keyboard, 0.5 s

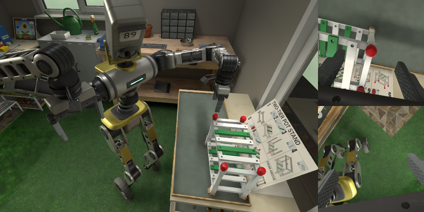R -232 370 343, 0 100 0, -69 0 -72, 110. L 269 509 603, -1 100 0, 13 1 99, 80. Base. Camera 844, -1 66 76, 100 1 0

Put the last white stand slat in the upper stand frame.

esc
